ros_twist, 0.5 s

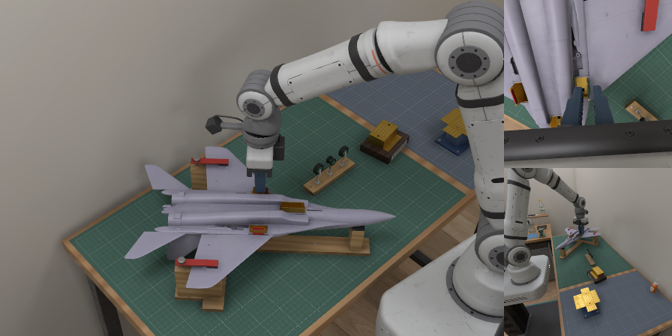R 444 274 131, 0 0 -100, 79 -61 0, 13. Camera -315 817 1131, 57 -40 -72, -57 -82 0

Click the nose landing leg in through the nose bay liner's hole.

twist: {linear: {x: 0.017, y: -0.107, z: 0.044}, angular: {x: -0.01, y: 0.01, z: 0.41}}
gripper: {position: 0.013}
